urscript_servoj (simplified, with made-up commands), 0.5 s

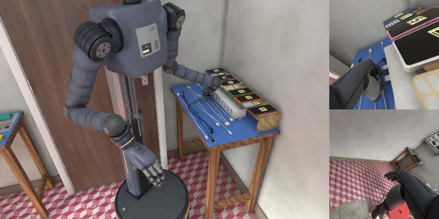R joints -28 13 17 131 29 -71 -14, 338 -304 209, 0 0 -100, 99 17 0, 96, tips 15 -12 123, 21 106 124, 4 106 125, -13 107 122, -28 104 102. L joints -21 15 33 77 -16 -82 131, 110 594 16, 4 21 -98, 89 -45 -6, 0, tips 14 -44 105, 20 -49 107, 7 -45 63, -10 -43 56, -22 -42 51. Torso joints 927. Base. Camera 752 -673 830, -55 64 -54, 78 62 -5
right: servoj([-0.4820, 0.2304, 0.2968, 2.2943, 0.4984, -1.2321, -0.2417])
right: rq_move(0)
right: set_thumb([0.015, -0.012, 0.123])
right: set_index([0.021, 0.106, 0.124])
right: set_middle([0.004, 0.106, 0.125])
right: set_ring([-0.013, 0.107, 0.122])
right: set_little([-0.028, 0.104, 0.102])
left: servoj([-0.3697, 0.2553, 0.5691, 1.3518, -0.2863, -1.4225, 2.2834])
left: rq_move(255)
left: set_thumb([0.014, -0.044, 0.105])
left: set_index([0.020, -0.049, 0.107])
left: set_middle([0.007, -0.045, 0.063])
left: set_ring([-0.010, -0.043, 0.056])
left: set_little([-0.022, -0.042, 0.051])
set_torso([0.927])
set_base([0.000, 0.000, 0.0000])

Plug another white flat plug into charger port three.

right: servoj([-0.4792, 0.2307, 0.2954, 2.2924, 0.4973, -1.2334, -0.2411])
left: servoj([-0.3883, 0.2385, 0.5707, 1.3882, -0.2952, -1.4234, 2.2833])
left: set_thumb([0.019, -0.046, 0.102])
left: set_index([0.021, -0.047, 0.103])
left: set_middle([0.007, -0.043, 0.067])
left: set_ring([-0.010, -0.041, 0.061])
left: set_little([-0.022, -0.041, 0.054])
set_base([0.000, 0.000, -0.0011])
